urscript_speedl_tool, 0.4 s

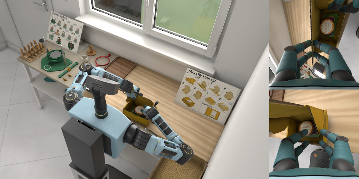R 136 1350 1064, -3 76 65, 84 37 -39, 30, tips 18 -23 131, 19 23 131, -19 22 131, -19 -23 131. L 37 1250 1142, 27 84 46, -42 53 -73, 0, tips 19 2 128, 19 -11 129, -19 -10 129, -19 2 128. Base. Camera 1492, 2 72 69, 100 -3 0

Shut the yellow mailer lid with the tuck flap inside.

speedl(in_tool([0.013, 0.108, -0.067, -0.09, -0.53, 0.21]), a=5) # right
rq_move(187) # right
set_thumb([0.000, 0.000, 0.000]) # right
set_index([0.000, 0.000, 0.000]) # right
set_middle([0.000, 0.000, 0.000]) # right
set_ring([0.000, 0.000, 0.000]) # right
speedl(in_tool([0.000, 0.000, 0.000, 0.00, 0.00, 0.00]), a=5) # left
rq_move(255) # left
set_thumb([0.000, 0.000, 0.000]) # left
set_index([0.000, 0.000, 0.000]) # left
set_middle([0.000, 0.000, 0.000]) # left
set_ring([0.000, 0.000, 0.000]) # left
set_base([0.000, 0.000, 0.000])
